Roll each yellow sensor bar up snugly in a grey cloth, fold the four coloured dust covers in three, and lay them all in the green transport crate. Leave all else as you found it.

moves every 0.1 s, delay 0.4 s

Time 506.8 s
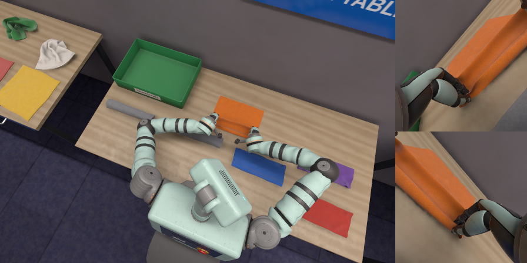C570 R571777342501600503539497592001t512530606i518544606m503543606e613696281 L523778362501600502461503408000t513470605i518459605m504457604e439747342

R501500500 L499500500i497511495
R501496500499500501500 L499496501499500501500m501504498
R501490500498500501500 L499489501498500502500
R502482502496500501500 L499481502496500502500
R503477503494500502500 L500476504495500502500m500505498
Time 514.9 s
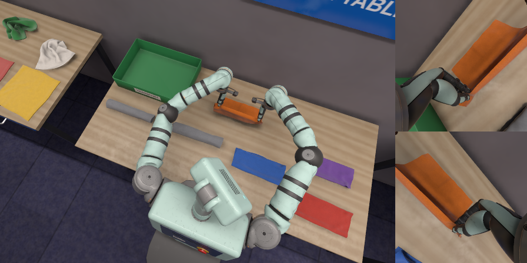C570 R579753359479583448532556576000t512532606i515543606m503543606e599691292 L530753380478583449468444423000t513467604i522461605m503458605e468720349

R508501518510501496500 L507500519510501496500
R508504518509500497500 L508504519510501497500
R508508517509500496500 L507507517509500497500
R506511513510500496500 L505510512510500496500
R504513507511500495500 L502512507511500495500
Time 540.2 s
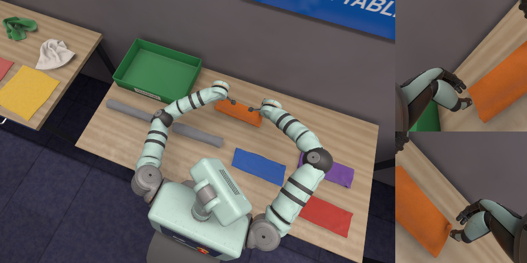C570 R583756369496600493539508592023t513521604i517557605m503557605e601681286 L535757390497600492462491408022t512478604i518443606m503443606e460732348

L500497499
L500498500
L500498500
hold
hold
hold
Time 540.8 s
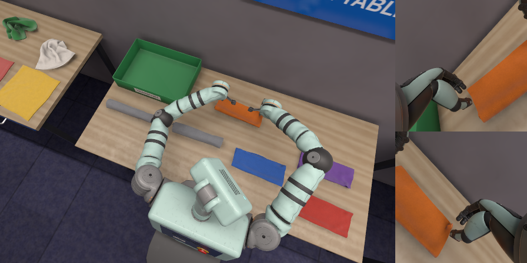C570 R583756369496600492539509592023t513521604i517557605m503557605e601681286 L536756391497600492462491408022t512478604i518443606m503443606e461732348

R500502497501501499500t500497500i500504500m500504500 L499503498501501499500t500504500i500496500m500496500
R499507496 L499508497502502499500
R498512495502501499500t500497500e496502504 L498512496503502499500
R498516494503502499500 L497516496503502499500
R498517493503502498500 L497517495503502498500
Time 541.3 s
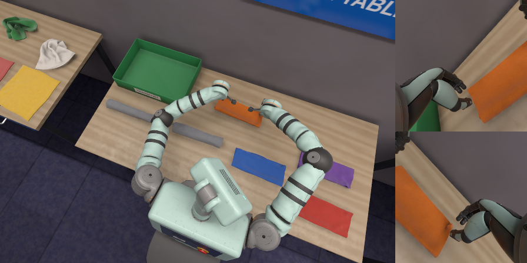C570 R583757369497600493539508592024t513521604i517557605m503557605e600681286 L536757391497600492462492408023t512478604i518443606m503442606e460733348

R498518493503501498500 L498518494503502498500
R498518493504501499500 L498518495504501499500
R498518493504500499500 L497518495504500499500
R498517494503500498500 L497517494503500498500
R498517494 L498517494
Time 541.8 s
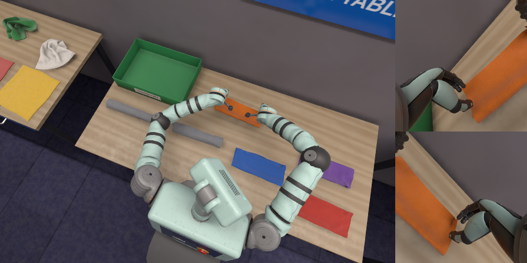C570 R583765367499600497541503591030t513518604i517560605m503561605e599682287 L535765389499600497458497409030t512481604i518439606m503439606e457738346

R498514495 L498514495
R499509497501500500500 L499509497
R500505498 L499504498
R500502499
R500501499t500499500
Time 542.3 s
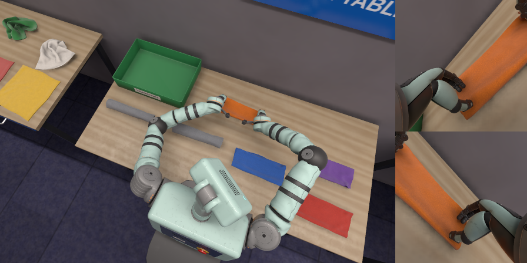C570 R582776364501600502542498591029t513519604i517561605m503561605e600687289 L534776387501600502458503409030t512481604i518439606m503439606e452746343

L500501500500500500500t500502501
Lm501501500
Ri500499500 Li500501500m501501500
Rt500503500i500495500m500496500 L500501499t500495500i500506500m500506500
hold
Ri500495500m500496500 L500502499t500495500i500506500
Rt500504500i500494500m500496500 Lt500495500i500506500m500506500
R500502500i500494500m500496500 Lt500495500i500506500m500506500
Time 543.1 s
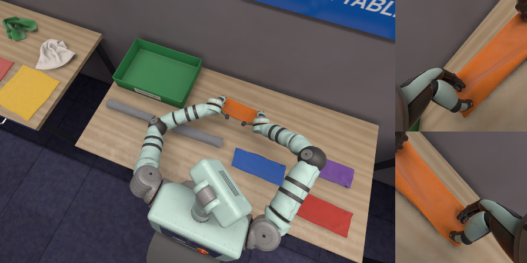C570 R581777364501600503542497591029t513519604i517560605m503561605e600688290 L534777387501600502458503409029t513481605i518440606m504439605e452746343

Ri500494499m500496500 Lt501494500i500506500m500506500
Rt500504500i500493499m500495500 Lt501493500i500507500m500506500
R501501500t500505500m500495500 Lt501498499i500507499m500506499
Ri500495500m500495500 Li500508499m500506499
R501502500t500506500i500495500m500495500 Li500508498m500506499
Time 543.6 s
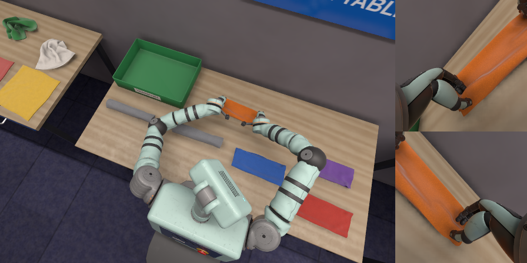C570 R581777364501600503542497591020t512521604i517553606m503555605e600688290 L534777386501600502458503409017t512477605i518449606m503447606e452746343

Rt500501500i500495500m500495500 Lm500505500
Ri500494499m500495500 Lt500498500i500506498m500505500
R500502499i500493499m500494500 Lm500505500
R500501499 L500503500t500494499i499501500m500502499
Ri500495498m500499499 Lt501486497i499505498m501504498
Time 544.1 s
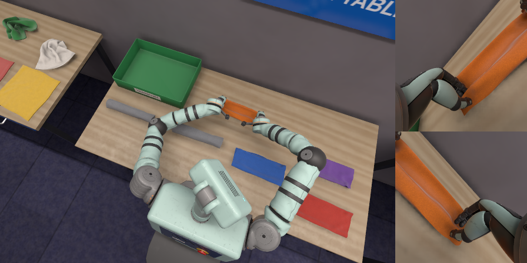C570 R581777364501600503542497591014t512522605i517547606m503549605e600688290 L534777386501600502458503409009t513477605i518457605m503455605e452746343

Rt501510498i500497499m501497498 L499503499t502478493i498510495m501506496
Rt501517496i499494498m501495498 L499502500t502478493i499511495
Rt502523493i499490495m501493497
Rt502521493i499489495m500494497 Lt502479493m500506498
R500502499t501520493i498488494m500494497 L499502500i499511495
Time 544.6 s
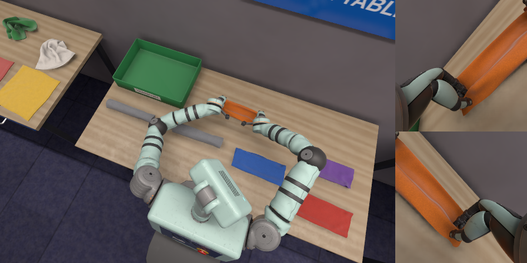C570 R581777364501600503542497591010t513521605i518540605m503546606e600688290 L534777387501600502458503409005t513476605i518461605m503458605e452746343

Ri497489495
R500501499 L499503500i500512494
Ri499487494 Lt502478492m501506497
Rm500495498
Rt502518493i501486494
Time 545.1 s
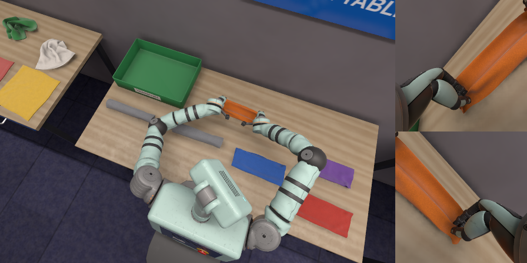C570 R581777364501600503542497591002t514527604i518541605m504542604e600688290 L534777386502600502458503409000t512474604i517462604m504461604e452746343

R501502500 L499502500m499506497
hold
Rt501520493m501495498
R500502499 L499503500
R500501499
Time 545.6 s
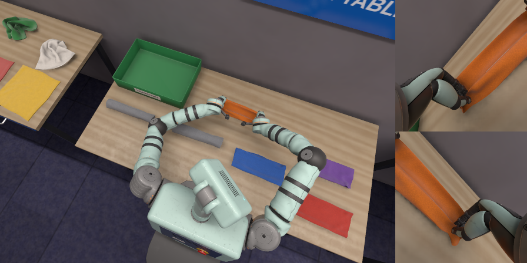C570 R581777364501600503542497591000t514528604i517540605m503541604e600688290 L534777386502600502458503409000t513474605i517461604m506461604e452746343

Ri498486494
hold
R500502499 L499502500
Rm500495498
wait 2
R500501499t501521492
R500498500499500500500 L499498500
R500493501m501495497 L499493501
R501487501498500501500 L500486502499500501500
R501481501498500501500i497486493 L500480502498500501500
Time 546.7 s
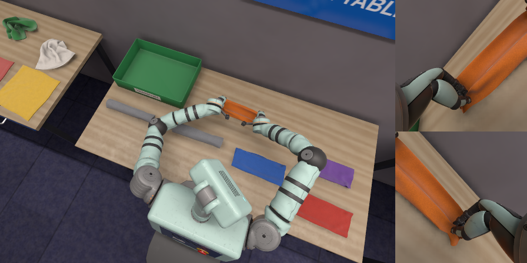C570 R582777364501600503542497591000t514528604i518540605m503540604e600688290 L534777386502600502458503409000t513474605i517461604m505461605e452746343

R501479501498500501500 L500477501498499501500
R501479502498499501500 L500478501498499502500
R501479503498499501500 L500479501498500502500
R501479503497500501500 L501479502498500501500
R501479503497499501500 L501479502498499501500
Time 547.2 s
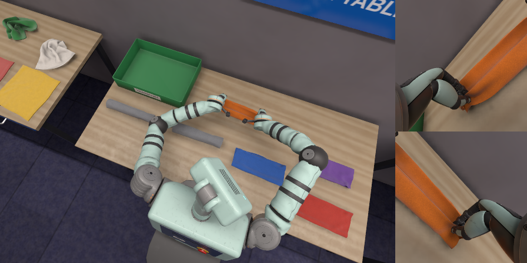C570 R582772365500600500542500591000t514529604i518540605m504539604e600685288 L534773388501600501458501409000t513473604i517461604m505461605e453743344

R501479503498499501500m500496498 L501480501497499501500
R501483502498499501500 L501483501
R500488501 L501487500499499500500
R500493500 L499493499
L499497499
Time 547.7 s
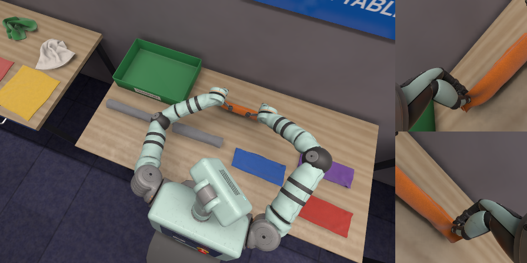C570 R582760367498600495541506591000t515529604i519540605m504539604e600680286 L535760389498600496459495409000t513473604i517461604m505461605e458735347

hold
hold
hold
hold
R500499499
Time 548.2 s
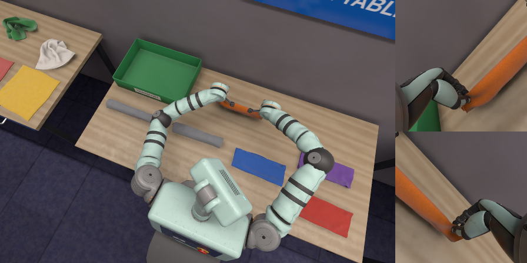C570 R583756368497600493540507591000t515529604i519540605m503538603e600679285 L535756389498600494460494409000t513473604i517461604m505461605e458733347

R500500500
hold
L500499499
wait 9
R500492499502500499500 L499492499502500500500
R500485499504500498500 L499485499504500499500
R500477499507500497500 L499477499506500497500
R500471500509500497500e497485493 L500472499508500496500
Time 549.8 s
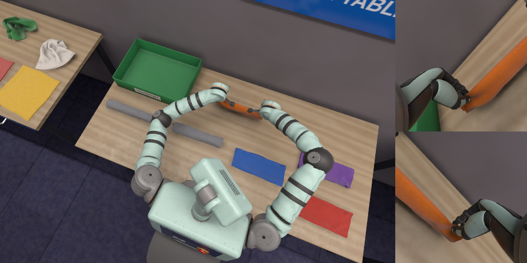C570 R583756368497600493540507591000t515529604i519540605m503538603e600680286 L535756389498600494460494409000t513473604i517461604m505461605e459733347

R500469500509499496500 L500470499509500496500
R501469500509499496500 L499469499510499497500
R501469500509500496500 L500468499509499497500
R500471500509500496500 L501471499509500496500
R500476500508499497500 L500476499508500497500
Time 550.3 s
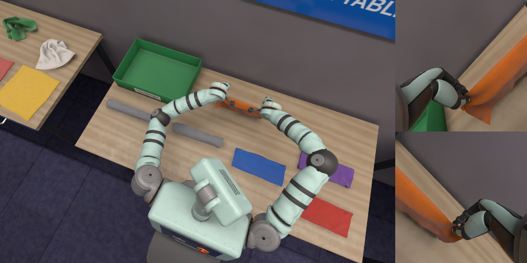C570 R583747369501600503540497592000t515529604i519540605m503538603e600674282 L535748390502600503460503408000t513473604i517461604m505461605e457731348

R500483500505499498500 L499482500505500498500
R500490499503500499500 L499490499502500499500
hold
L500499499
R500499499
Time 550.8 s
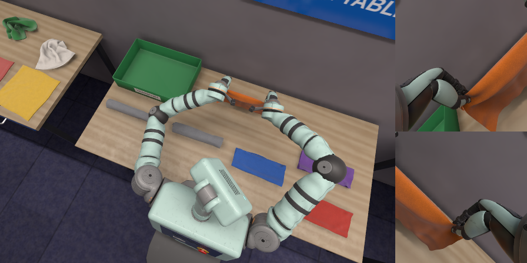C570 R584731370508597521538478590000t515529604i519540605m503538603e601667276 L536731391508597521462522410000t513473604i517461604m505461605e456726350

hold
hold
hold
hold
hold
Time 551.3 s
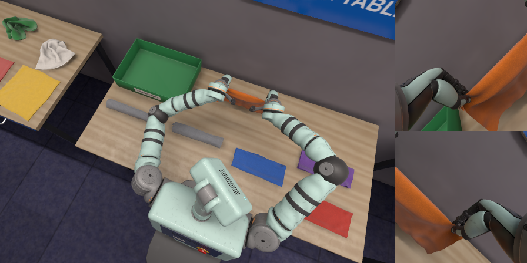C570 R584730370509597522538476589000t515529604i519540605m503538603e601666275 L536730391509597522462523411000t513473604i517461604m505461605e456726350

L499498499
hold
hold
hold
hold
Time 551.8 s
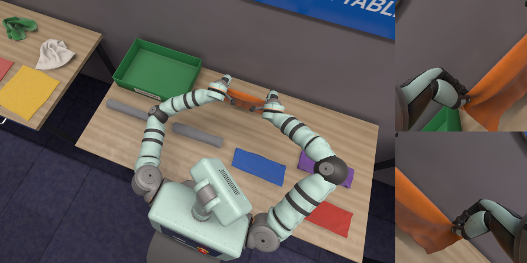C570 R584730370509597522538476589000t515529604i519540605m503538603e601666275 L536730391509597522462523411000t513473604i517461604m505461605e456726350

hold
hold
hold
hold
hold
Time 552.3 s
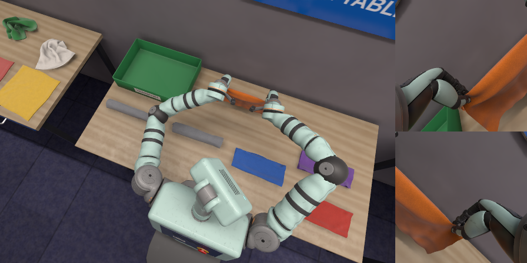C570 R584730370509597522538476589000t515529604i519540605m503538603e601666276 L536730391509597522462523411000t513473604i517461604m505461605e456726350

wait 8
R497493501 L498493501
R495486504499500500500 L495486503
R493479506 L492478506
R491474508499500500500 L491473508499499500500
R490471509499500500500 L490472509
R491472509499500500500 L490472509499500500500
R492478507 L492477506
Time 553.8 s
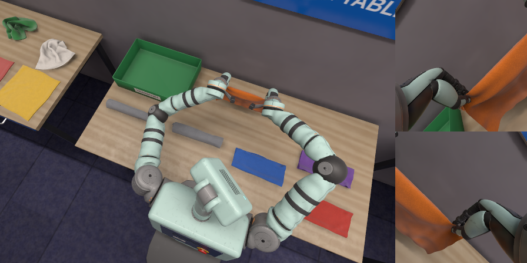C570 R582725372509597521538477590000t515529604i519540605m503538603e599665276 L534725393509597522462523411000t513473604i517461604m505461605e456723350

R495484504499500500500 L495483504
R497491501 L497490501
R499496499 L499496499
hold
hold
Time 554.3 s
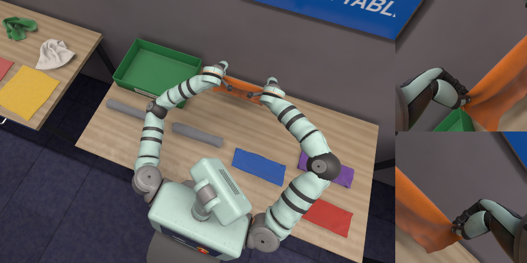C570 R578714377509598519538479590000t515529604i519540605m503538603e594663278 L530714397509598520462521410000t513473604i517461604m505461605e456716351

hold
B500503500
B500510500
B500519500
B500528500
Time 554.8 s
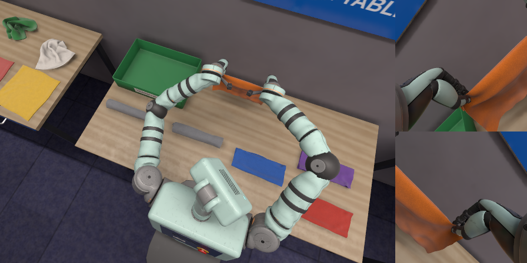C570 R578712377509598519538479590000t514529604i519540605m503538603e593663278 L530712398509598520462522410000t513473604i517461604m505461605e456714351

B500538500
B500546500
R497498500 B499552500
B499558500
B500562500
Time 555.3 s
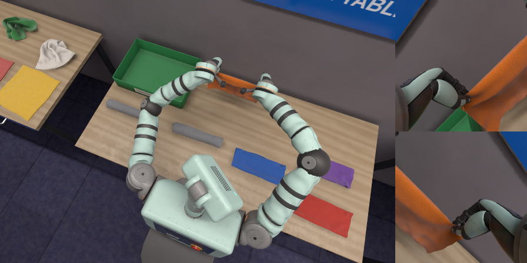C570 R567712382508598519538479590000t514529604i519540605m503538603e582663283 L519712402508598520462522410000t513473604i517461604m505461605e444715356

B500565500
B499567501
B499568501
B500567500
B500564500
